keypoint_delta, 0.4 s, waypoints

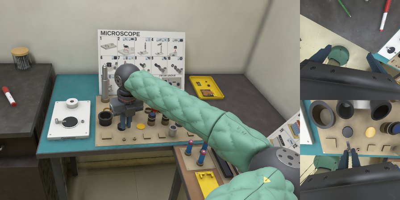R -32 617 675, 0 100 0, 91 0 42, 11. L -580 425 594, 0 100 0, 90 0 44, 110. Camera 680, 6 59 81, 100 -10 0

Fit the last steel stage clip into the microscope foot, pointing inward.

R435492519511500492487500507 L500500500500499499500499500
